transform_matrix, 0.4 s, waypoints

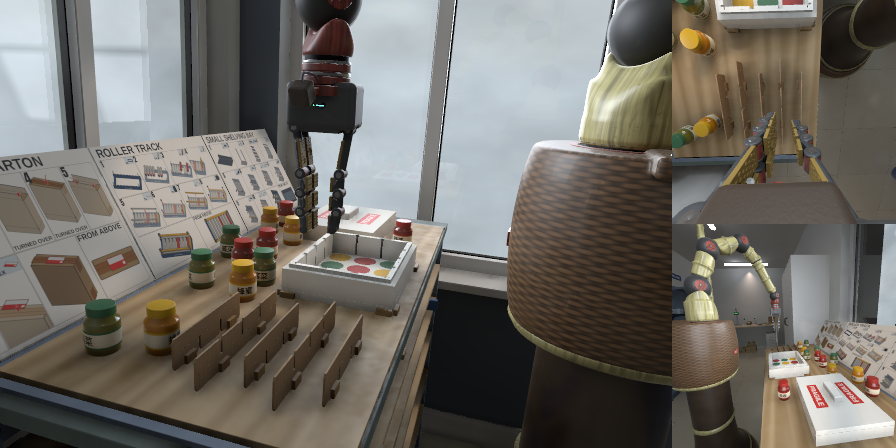R 408 399 232, -1 -2 -100, -98 -19 1, 22. Base. Camera 102 972 395, 43 -87 -26, -89 -46 6
matrix: 0.186 -0.983 -0.007 0.408 -0.982 -0.186 -0.016 0.399 0.014 0.010 -1.000 0.232; gripper: 0.022
base: 0.000 0.000 0.000

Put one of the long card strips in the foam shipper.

matrix: 0.169 -0.986 -0.003 0.411 -0.986 -0.169 -0.006 0.442 0.005 0.004 -1.000 0.159
